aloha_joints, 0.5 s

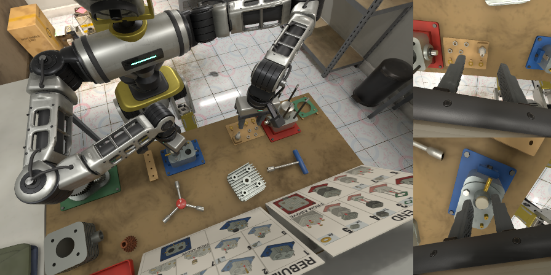R joints 82 22 -90 124 -98 92 -14, 288 -29 100, 0 0 -100, -90 -44 0, 29. L joints 116 59 -109 122 103 -87 -135, 362 226 192, 0 0 -100, -27 -96 0, 50. Torso joints 391. Base. Camera 590 -49 736, -40 21 -89, 47 88 -1
[2.024, 1.025, -1.894, 2.132, 1.805, -1.514, -2.348, 0.46, 1.423, 0.382, -1.575, 2.171, -1.718, 1.600, -0.238, 0.26, 0.391, 0.000, 0.000, 0.000]

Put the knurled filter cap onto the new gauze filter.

[2.025, 1.023, -1.894, 2.132, 1.805, -1.514, -2.347, 0.46, 1.514, 0.432, -1.490, 2.186, -1.598, 1.678, -0.287, 0.40, 0.391, 0.000, 0.000, 0.000]
